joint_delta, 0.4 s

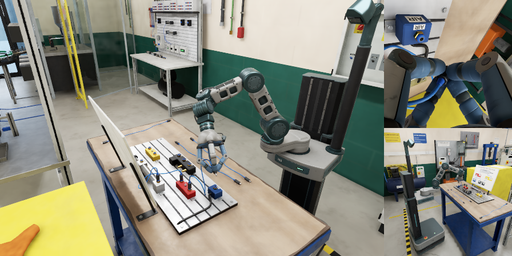R joints 19 18 24 99 -67 39 -32, 639 -57 141, 36 62 -70, 52 49 70, 7, tips 0 -17 154, 10 0 151, 0 9 150, -15 0 154. Torso joints 536. Base. Camera 1248 473 706, -61 -66 -43, -73 68 -1

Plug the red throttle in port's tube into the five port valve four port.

R498524333566589517246493t500522486i471500477m500474479r532500476 B500500500
